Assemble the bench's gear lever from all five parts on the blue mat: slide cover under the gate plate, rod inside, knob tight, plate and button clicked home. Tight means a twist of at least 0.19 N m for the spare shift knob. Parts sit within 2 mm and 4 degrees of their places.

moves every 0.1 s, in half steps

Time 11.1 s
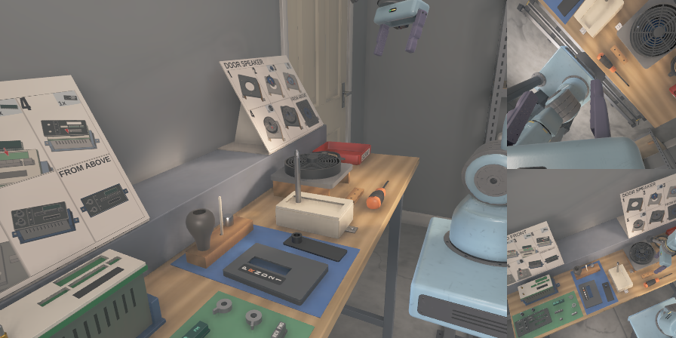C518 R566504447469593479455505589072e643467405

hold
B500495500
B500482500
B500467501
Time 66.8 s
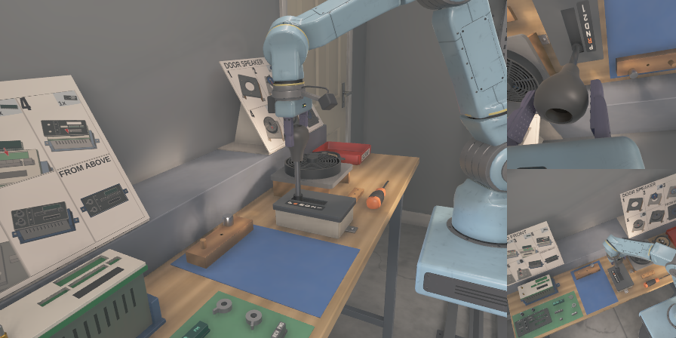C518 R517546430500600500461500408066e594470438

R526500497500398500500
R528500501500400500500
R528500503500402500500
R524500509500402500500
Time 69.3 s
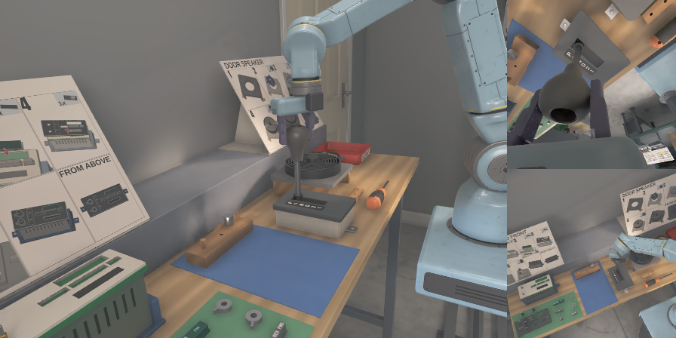C518 R526546439500600500595500532055e602467446

R501500478500594500500
R497500478500592500500
R493500478500594500500
R489500479500596502500
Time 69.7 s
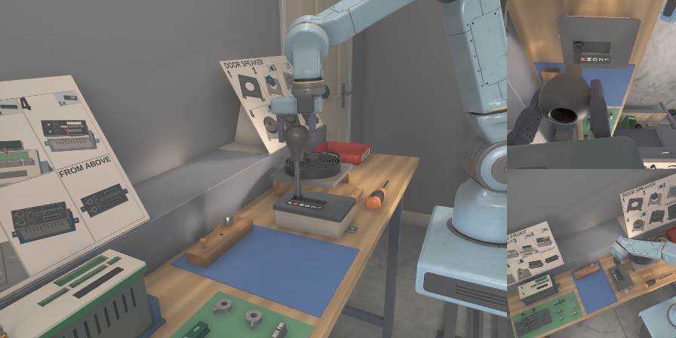C518 R526546435500600500593500463055e602467443

R485500481500596502500
R481500485500596500500
R479500487500594502500
R476500493500596502500
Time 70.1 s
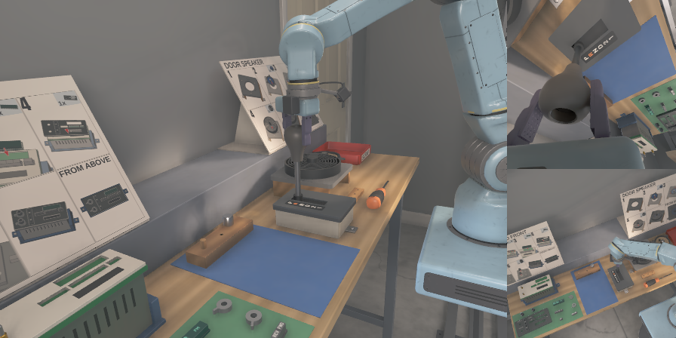C518 R523546431500600500544500410055e599468441

R474500497500598502500
R474500501500600500500e481508483
R474500505500604500500
R475500511500606500500
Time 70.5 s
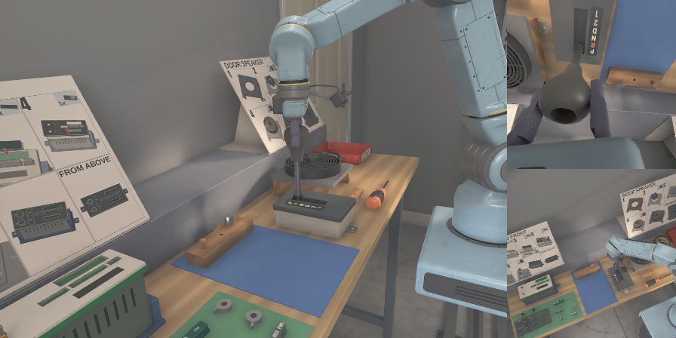C518 R518546430500600500470500404055e595470438

R477500515500608500500
R481500519500608500500
R485500523500612500500
R491500526500610500500
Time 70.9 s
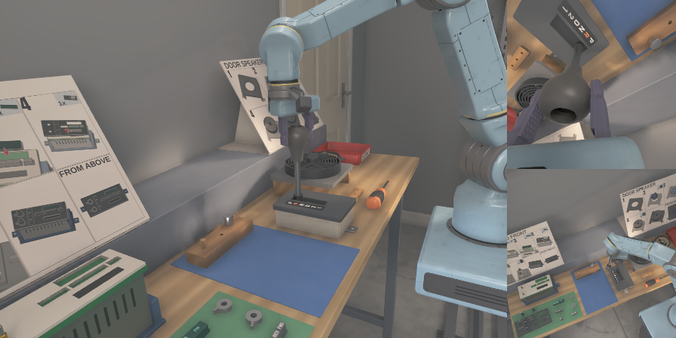C518 R514546434500600500409500458055e591471436

R497500528500610500500
R501500528500610500500
R507500526500608500500
R513500525500608500500
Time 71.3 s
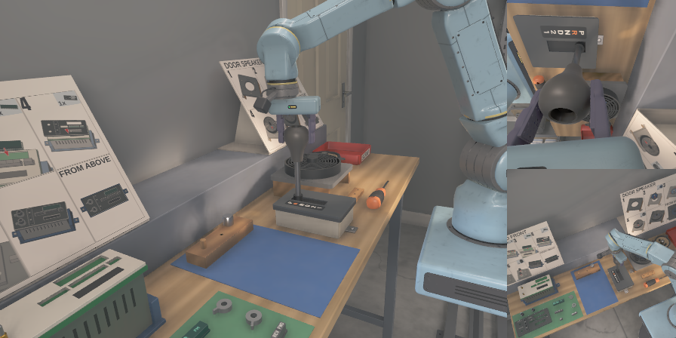C518 R514546439500600500408500539055e591472434

R517500521500606500500
R519500517500600500500
R517500511500584500500
R514500507500560498500
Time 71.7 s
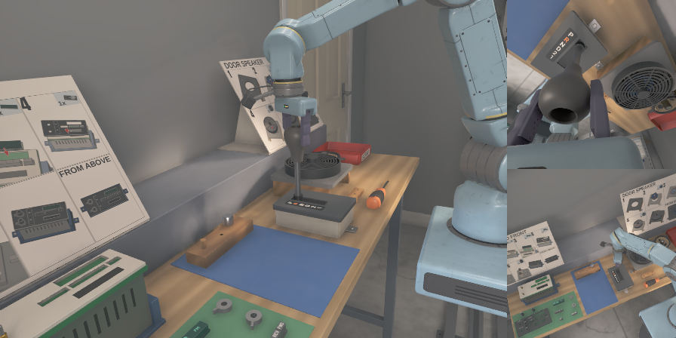C518 R517546443499600500458500591055e594471432

R508500502500530498500
hold
hold
R502500500500500500511
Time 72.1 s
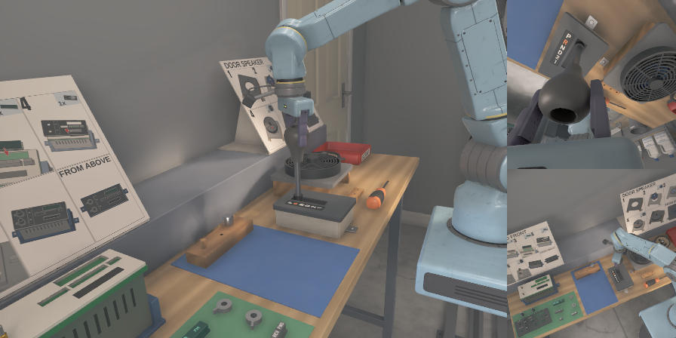C518 R518546443500600500471500596055e594470432

hold
hold
hold
R500500498500496500500
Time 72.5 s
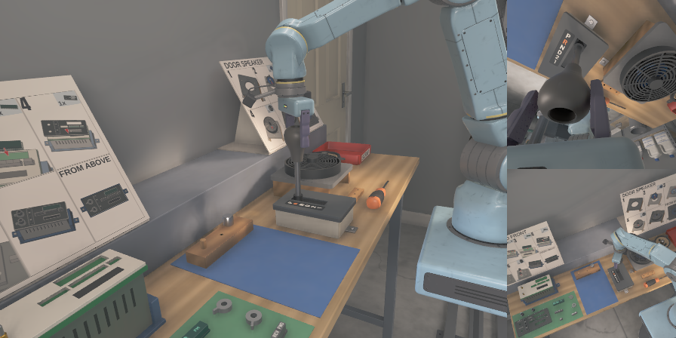C518 R518546444500600500471500596066e594470432

R494500500500476500500
R484500501500450500500
R478500495500422500500
R479500485500402500500
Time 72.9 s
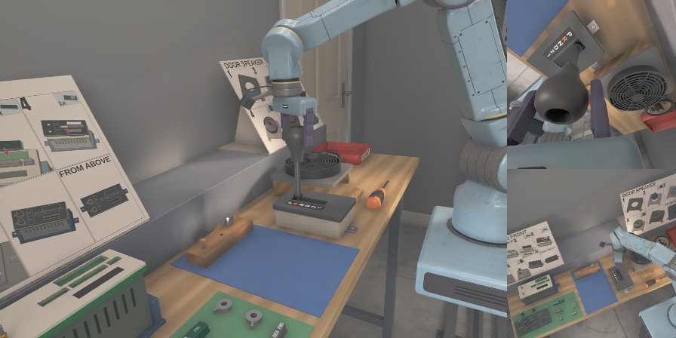C518 R515546443500600500439500579066e592471433

R481500477500394500500
R485500473500388500500
R491500472500388500500
R497500472502390500500
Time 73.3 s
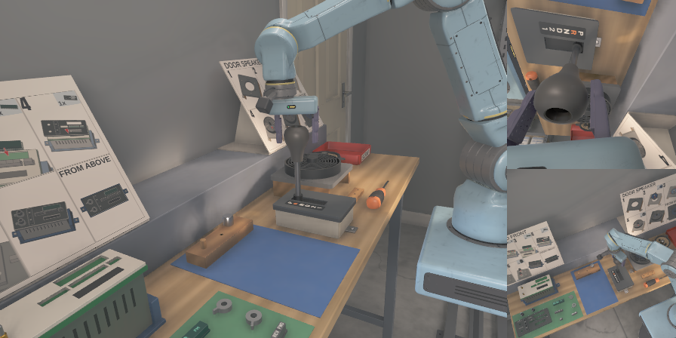C518 R512546438500600500400500509066e590472435

R505500470502390500500
R511500471500390500500
R517500475500390500500
R519500479500390500500
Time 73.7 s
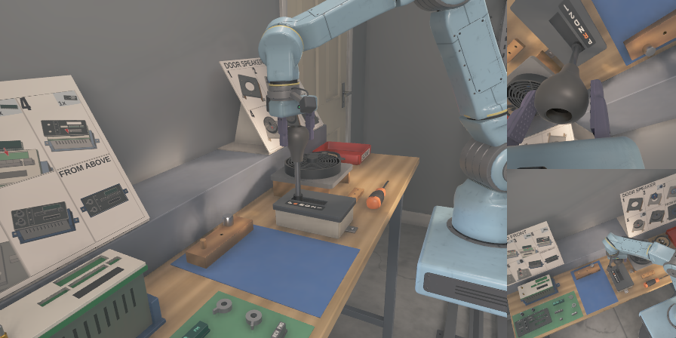C518 R514546432500600500427500431066e592471437

R523500485500394500500
R527500489500394500500
R528500495500398500500
R528498499500398500500
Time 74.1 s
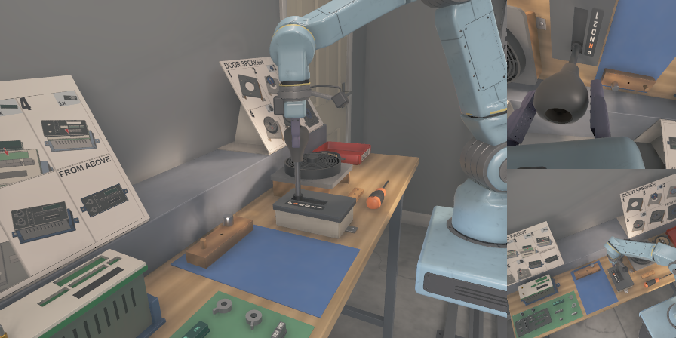C518 R520546429500600500498500400066e596469439

R526500505502400500500
R523500511502404500500
R523500515500404500500
R519500517500404500500
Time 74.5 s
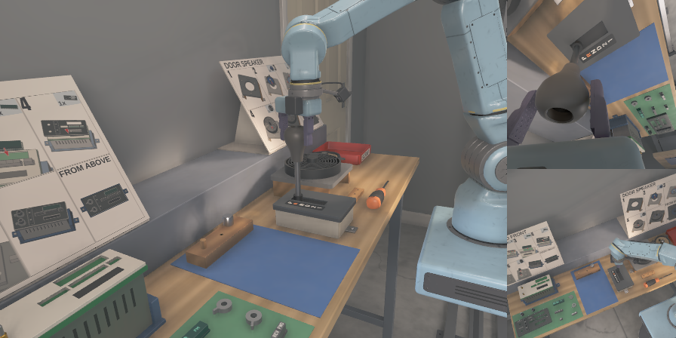C518 R525546431500600500567500426066e601468442

R515498521500404500500
R511500523500406500500
R507500524500410500500
R503500524500410500500
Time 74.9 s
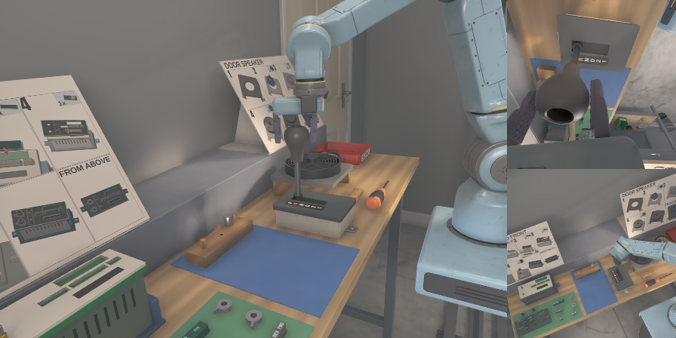C518 R528546436500600500599500488066e603467444

R499500526500408500500
R493500524500410500500
R489500517500422500500e490502506
R487500511500436500480e488504503
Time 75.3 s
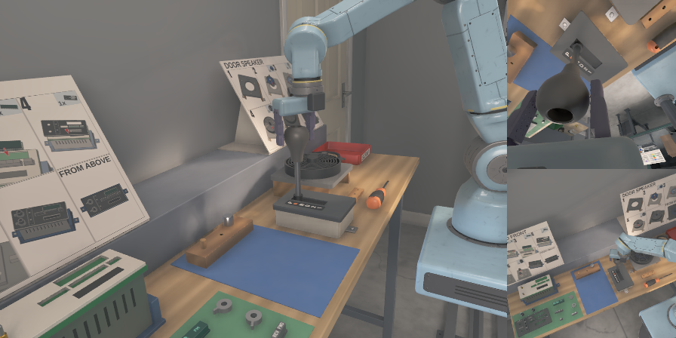C518 R526546441500600500586500551066e603467446

R490500504500464500500
R496500504500488500500
hold
hold
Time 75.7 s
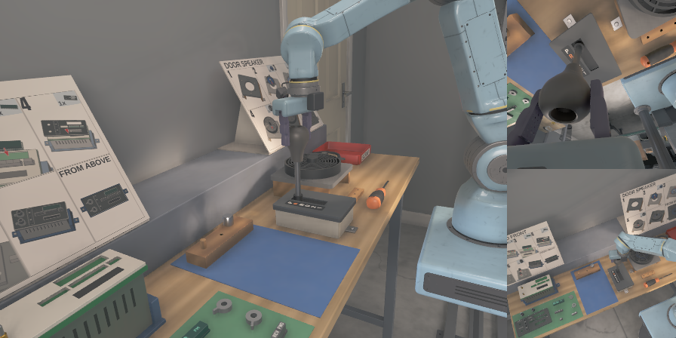C518 R525546441500600500576500565054e601468447

hold
hold
hold
R504500494500530500500
R507500488500560500500
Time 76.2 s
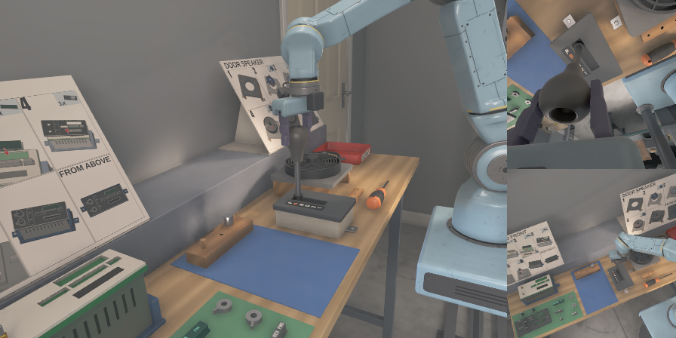C518 R525546441500600500582500558054e602468446

R507500482500578500500
R505500480500588500500
R501500478500594500500
R497500478500596500500
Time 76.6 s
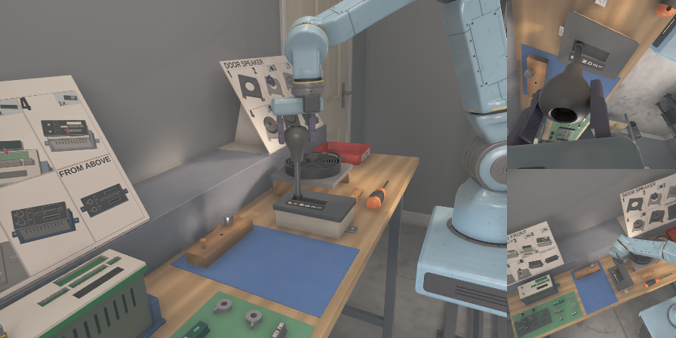C518 R527546437500600500600500497054e603467444

R493500480500594500500
R489500479500594500500
R485500481500596500500
R481500485498598500500
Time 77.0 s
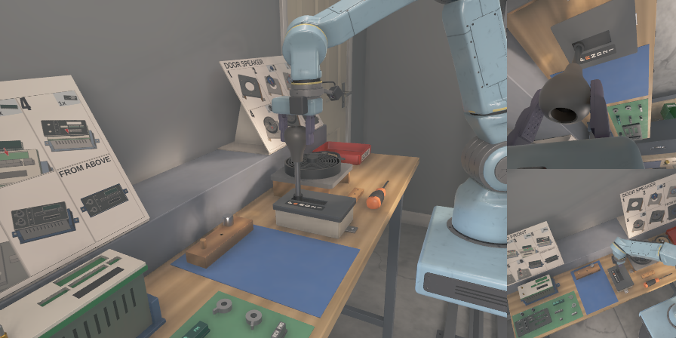C518 R525546432500600501573500431054e601468441

R479500487498598502500
R476500493500598502500
R474500497500598500500
R474500501500600500500
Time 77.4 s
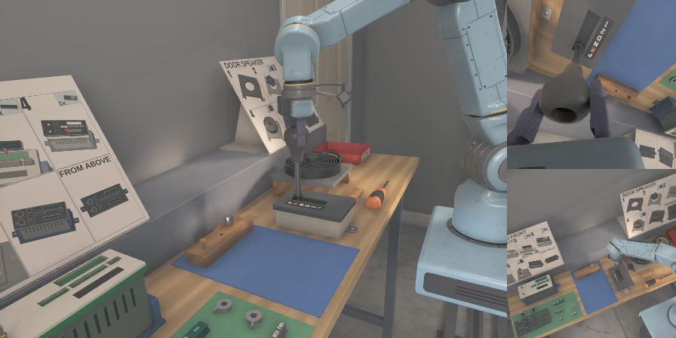C518 R521546430500600500506500400054e597469439

R474500505500602500500
R475500511500604500500
R477500515500606500500
R481500519500610500500
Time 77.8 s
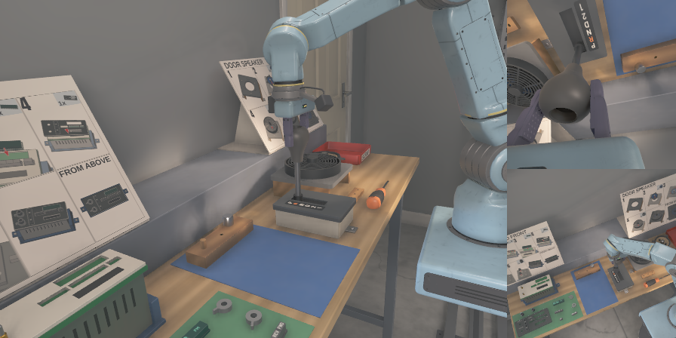C518 R516547432500600500434500425054e593471437

R485500523500610500500
R491500526500610500500
R495500528500608500500
R501500528500610500500
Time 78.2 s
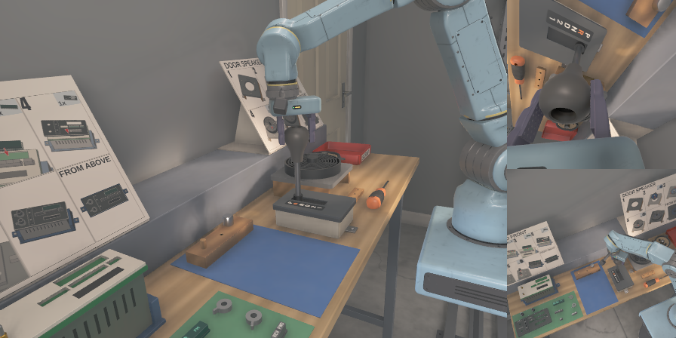C518 R513547437500600500400500499054e591472435

R507500526500610500500
R509500522500598500500
R511500517502578500500
R509500512502560500500
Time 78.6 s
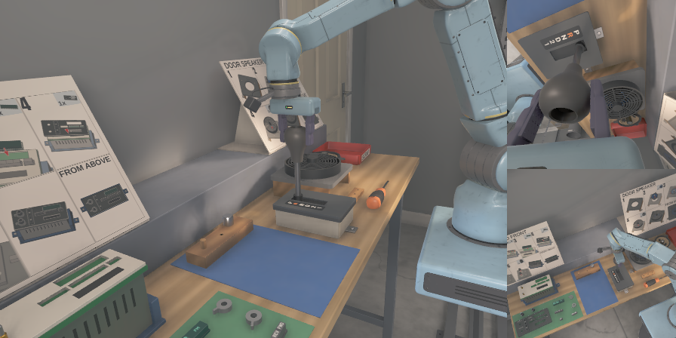C518 R515547441500600500424500565054e592471434

R508500508500546500500
R508500506500538500500
R508500506500534500500
R506500504500526500500
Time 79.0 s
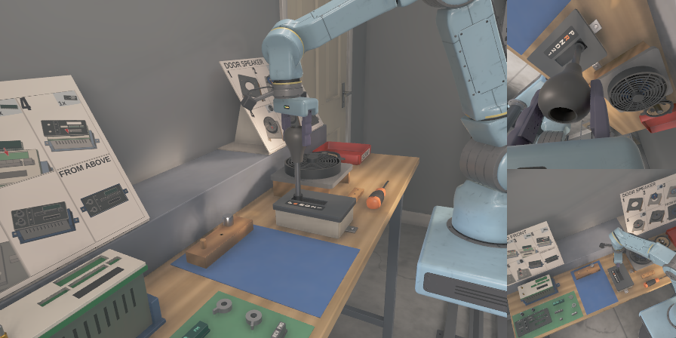C518 R516547443500600500447501585054e593471433

hold
R500500500500508500490
hold
hold
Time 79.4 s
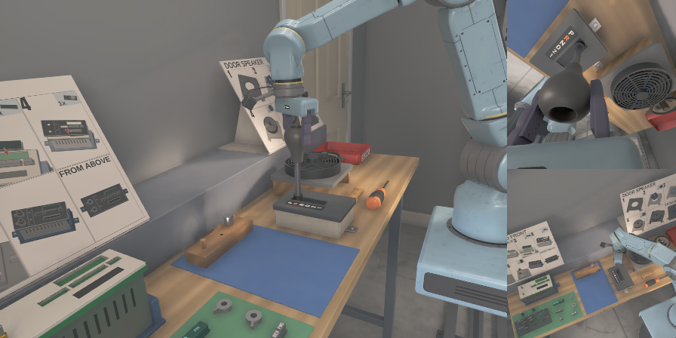C518 R517547443500600500449500586053e593471433

hold
R498500502500506500515
hold
hold
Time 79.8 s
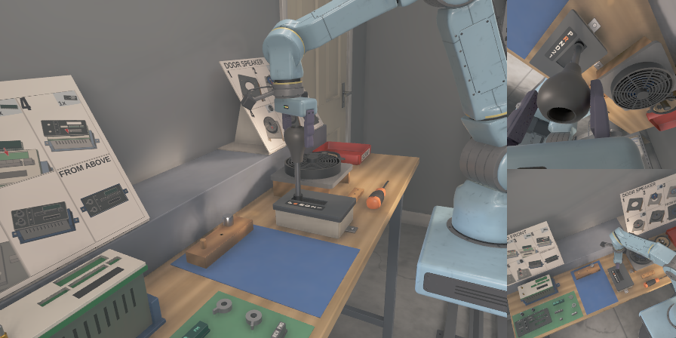C518 R516547443500600500451500587068e593471433

hold
R500496498500498500500
R496480498500480500500
R490462496500460500500
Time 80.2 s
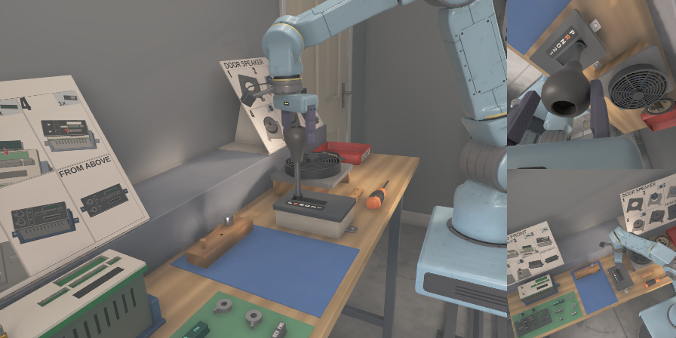C518 R516544443500600500442500582068e593471433

R484450493500434500500
R480448491500414500500
R479464489500404500500
R481486487498400500500
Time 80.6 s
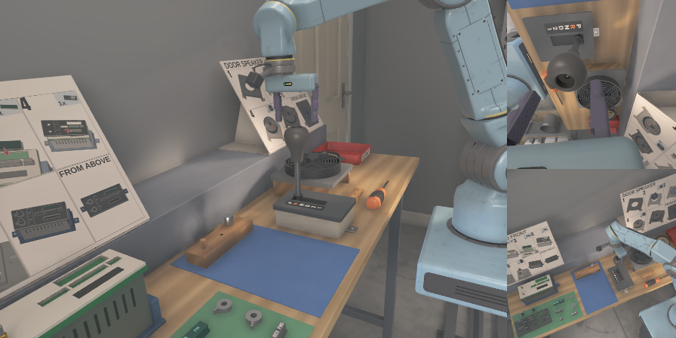C518 R512535441500600499405500530068e592471435

R481498487498398500500
R483500489498398500500
R483502487496398498500e478510503
R483502487496398498500
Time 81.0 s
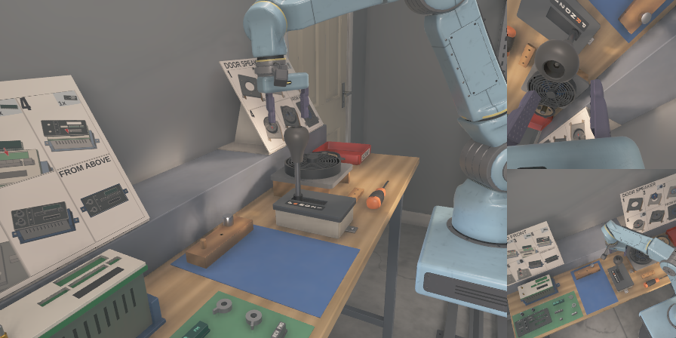C518 R508535438502600497411501455068e588473437

R483502487496398498500
R483502489496398496500
R483502489496398494500
R483504487498398494471
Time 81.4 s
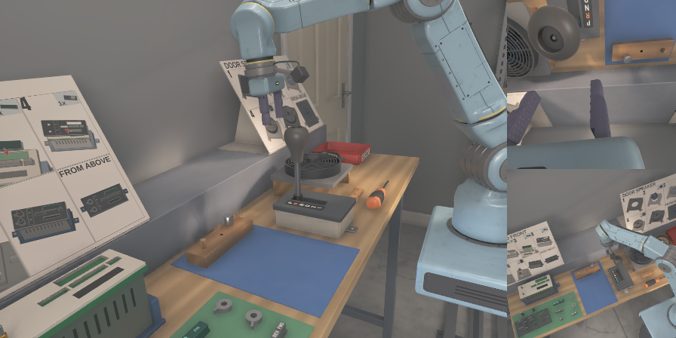C518 R504535435508600499469501405068e582476439

R485504489500400492500
R485504489500400490500
R482504491502398490500
R482504491504396490500
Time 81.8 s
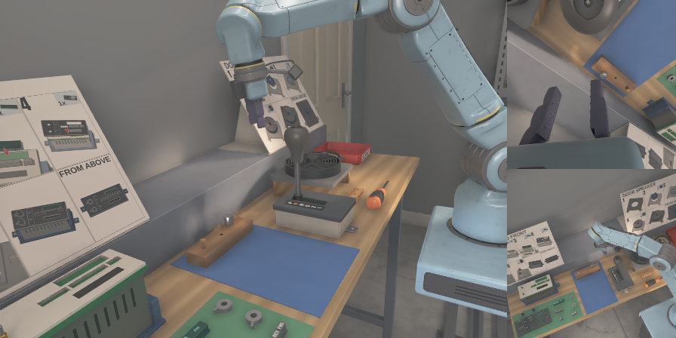C518 R500536433513599508544502410039e575480440

R482506491506396490500
R480508491508396492500
R478506491512394495500
R478506491514394497500
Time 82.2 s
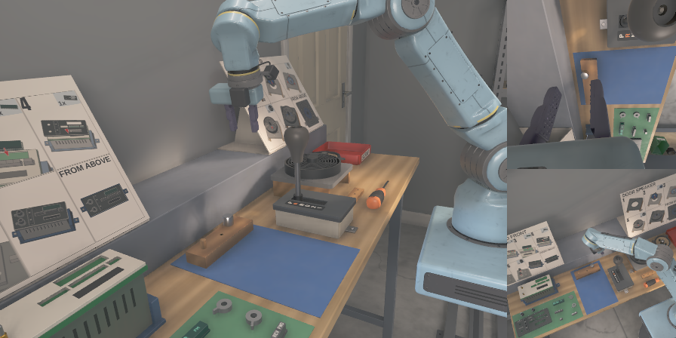C518 R496537431505597524595502470039e572482438

R476508491516396499500
R474514491520396501500
R474526491524402505500
R472544491529412511500
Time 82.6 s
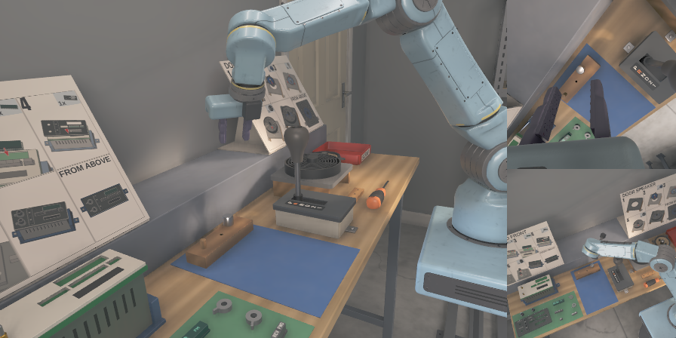C518 R490542429480591535589502545039e575480438

R474560495531432520500
R480570495529454523500
R484574495527470525500
R484576495525474527500
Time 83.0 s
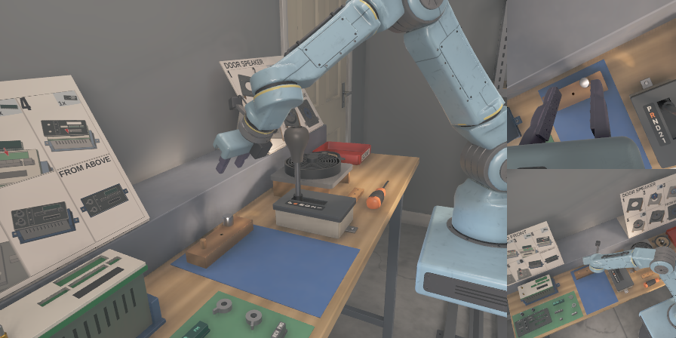C518 R486557428452577543569502572039e576480436

R486574495525474527500
R488572497525474527500
R490562496521478523500e478522453
R492544496513484517500e484518461
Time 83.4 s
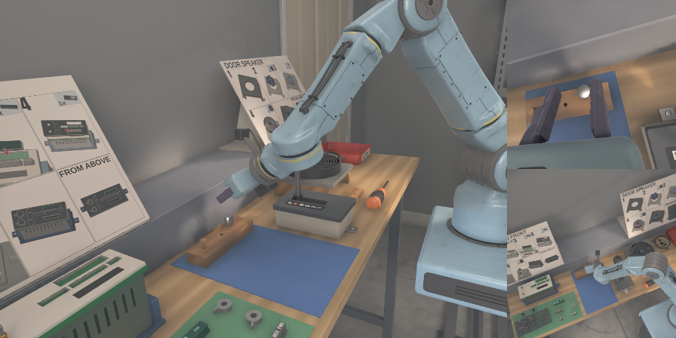C518 R483571426433560544554500584039e572483427

R496524496508490510500
hold
R500504502
hold
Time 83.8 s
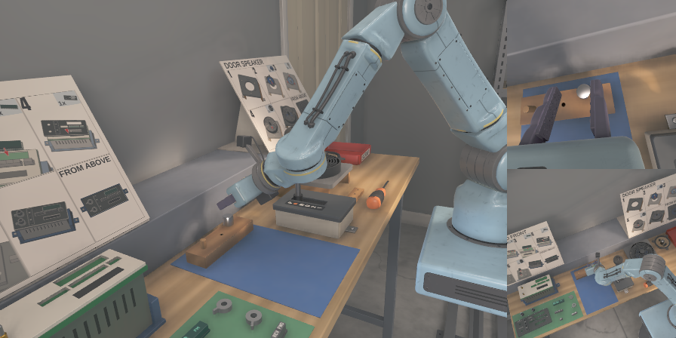C518 R483573426429557543552500586039e570485425

hold
hold
R496510500
R492522500
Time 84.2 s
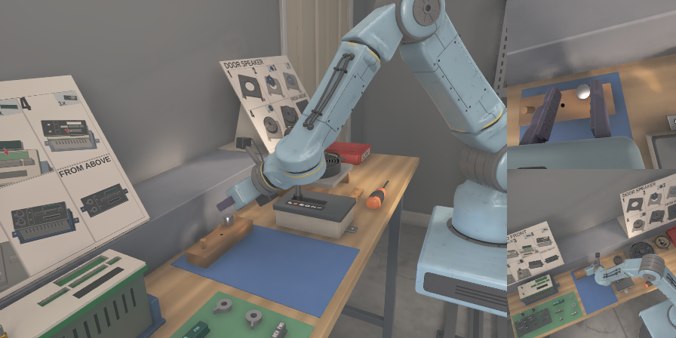C518 R482575426430557543552500585039e570485425

R490530500
R492530498
R494528496
R496520496
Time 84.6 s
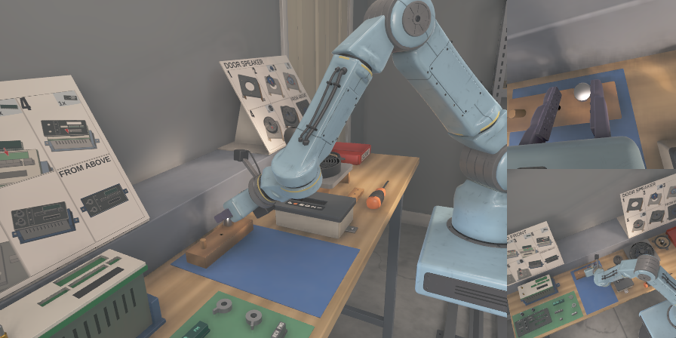C518 R481581426430557543552500585039e565489424

hold
R500502500
hold
R500500500500500500475
hold
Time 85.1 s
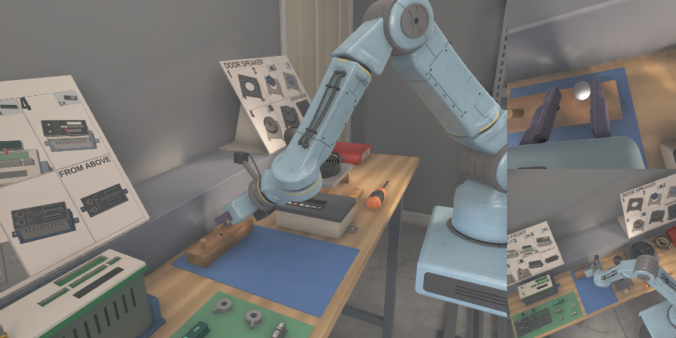C518 R481582426430557543552500585038e565490423

hold
hold
hold
hold
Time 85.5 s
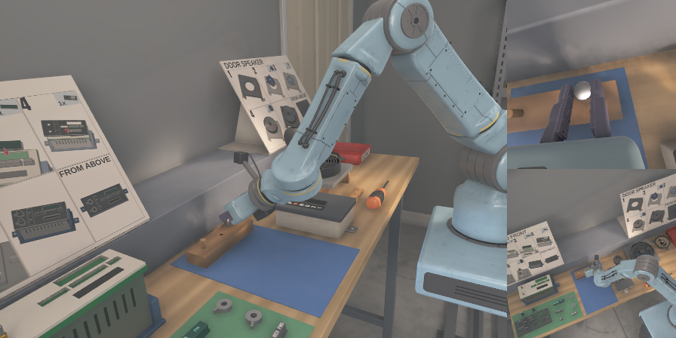C518 R481582426430557543552500585022e565490423

hold
R500500500500500500490
hold
hold
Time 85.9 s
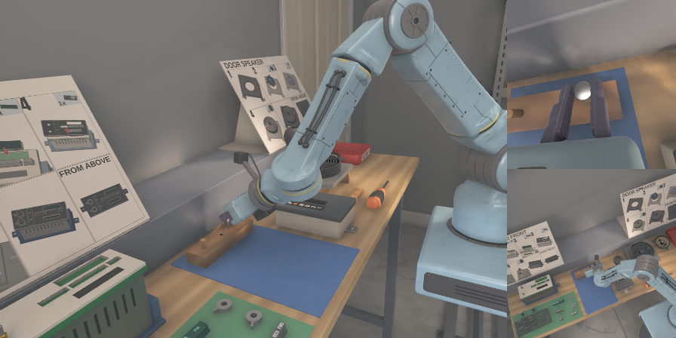C518 R481582426430557543552500585021e565490423

hold
hold
R500482500
R502462500
R508440502
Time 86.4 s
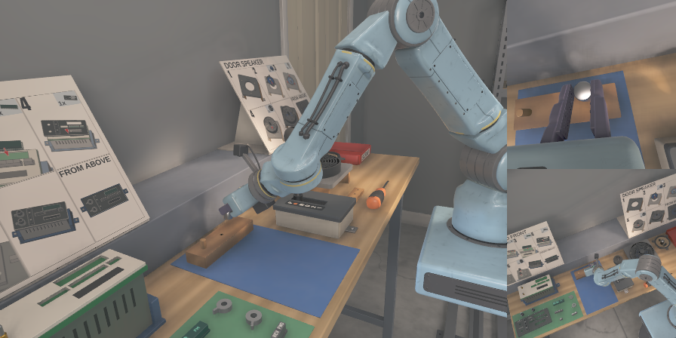C518 R481576426430557543552500585021e567488424

R514426507
R522412509
R526402509
R528400509
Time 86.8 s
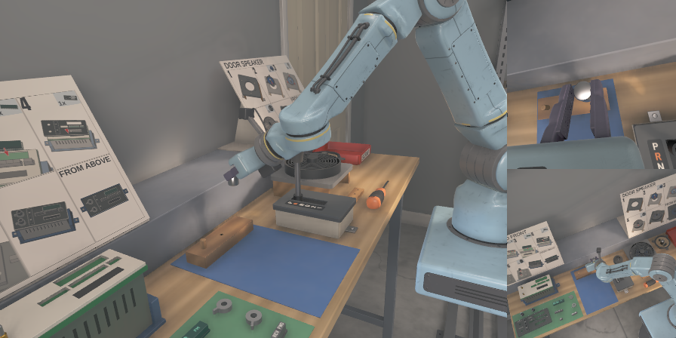C518 R486556427429556543552500586021e580478427

R528402509
R528402509
R530404509
R545418516
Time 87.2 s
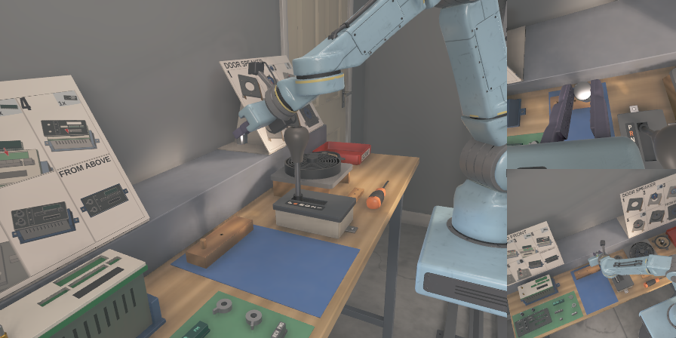C518 R492535430429556543552500586021e595470432

R563438523
R577466528
R585490530
R583504530
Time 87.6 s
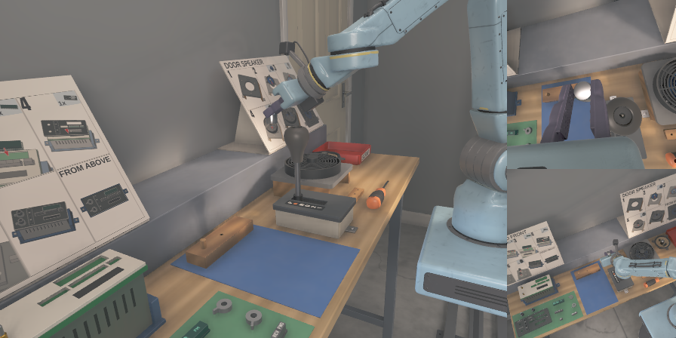C518 R510529436429556543552500586021e613465436

R577508526
R555508519
R533504512
R514502507
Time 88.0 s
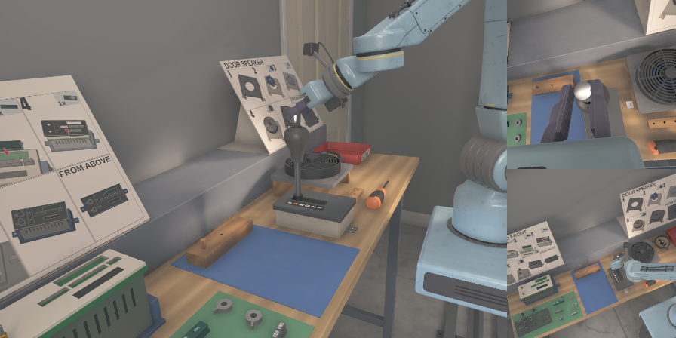C518 R520530440429556543552500586021e625463438

hold
hold
hold
R500506500
R500514500
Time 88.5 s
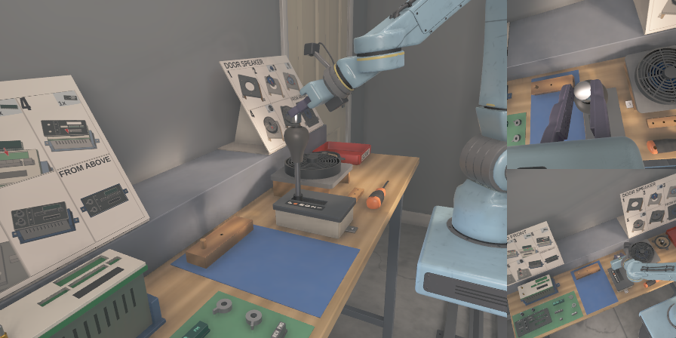C518 R520531440429556543552500585021e625463438

R500518500
R500518500
R500518500
R500518500
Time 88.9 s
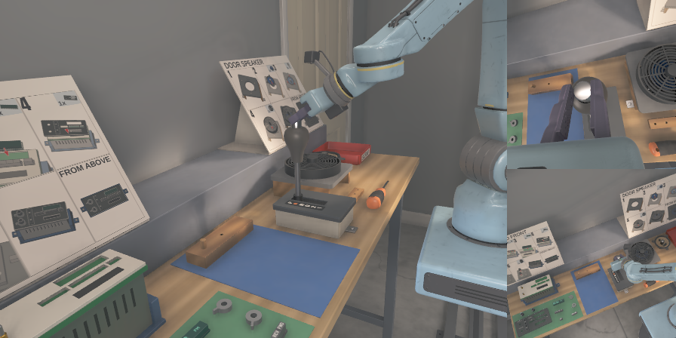C518 R520535440429556543552500585021e623463437

R500516500
R500516500
R500516500
hold
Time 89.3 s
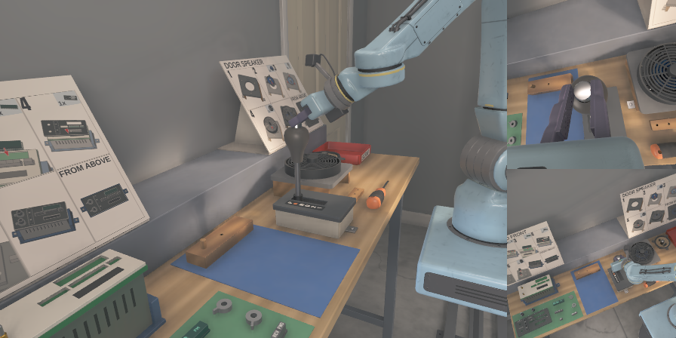C518 R521536440429555543552501585021e622463437

R500510500
R500504500
R500502500
R500498500
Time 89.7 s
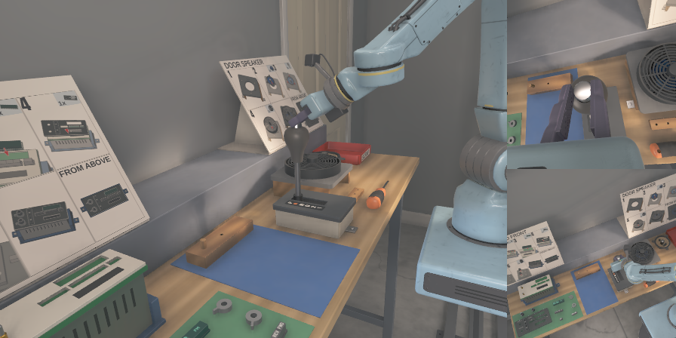C518 R520536440429556543552500585021e622463437

hold
hold
R500496500
hold
